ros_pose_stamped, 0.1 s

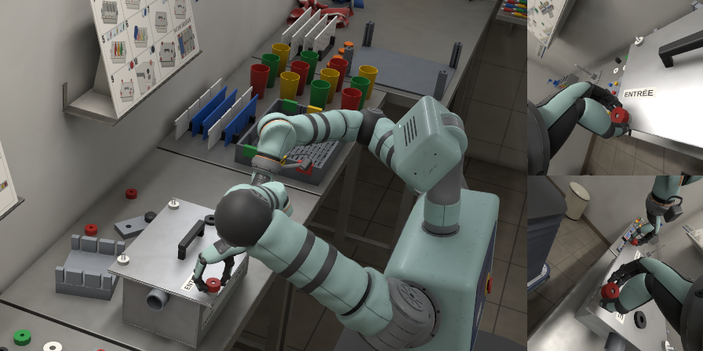R 433 -115 162, 0 0 -100, 2 100 0, 26, tips 13 18 105, 20 57 105, 5 57 105. L 435 114 162, 0 0 -100, -69 -72 0, 26, tips 11 -19 104, 20 -58 105, 5 -58 106. Base. Camera -36 1379 1256, 25 -81 -53, -93 -36 11
right_pose: {position: {x: 0.4334, y: -0.1146, z: 0.1623}, orientation: {x: -0.012, y: -1.000, z: 0.000, w: 0.001}}
right_gripper: {position: 0.0264}
right_thumb: {thumb_x: 0.0126, thumb_y: 0.0180, thumb_z: 0.1046}
right_index: {index_x: 0.0205, index_y: 0.0567, index_z: 0.1049}
right_middle: {middle_x: 0.0045, middle_y: 0.0572, middle_z: 0.1054}
left_pose: {position: {x: 0.4355, y: 0.1139, z: 0.1623}, orientation: {x: -0.928, y: 0.372, z: 0.002, w: 0.001}}
left_gripper: {position: 0.0261}
left_thumb: {thumb_x: 0.0112, thumb_y: -0.0192, thumb_z: 0.1043}
left_index: {index_x: 0.0199, index_y: -0.0578, index_z: 0.1055}
left_middle: {middle_x: 0.0047, middle_y: -0.0580, middle_z: 0.1057}
base: {forward: 0.0000, left: 0.0000, turn_left: 0.000}

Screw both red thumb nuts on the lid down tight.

right_pose: {position: {x: 0.4335, y: -0.1154, z: 0.1620}, orientation: {x: 0.113, y: -0.994, z: 0.000, w: 0.002}}
right_gripper: {position: 0.0357}
right_thumb: {thumb_x: 0.0136, thumb_y: 0.0149, thumb_z: 0.1046}
right_index: {index_x: 0.0205, index_y: 0.0623, index_z: 0.1049}
right_middle: {middle_x: 0.0045, middle_y: 0.0633, middle_z: 0.1054}
left_pose: {position: {x: 0.4370, y: 0.1128, z: 0.1618}, orientation: {x: -0.967, y: 0.255, z: 0.003, w: 0.000}}
left_gripper: {position: 0.0360}
left_thumb: {thumb_x: 0.0117, thumb_y: -0.0142, thumb_z: 0.1043}
left_index: {index_x: 0.0199, index_y: -0.0634, index_z: 0.1055}
left_middle: {middle_x: 0.0052, middle_y: -0.0641, middle_z: 0.1052}
base: {forward: 0.0001, left: 0.0000, turn_left: 0.000}
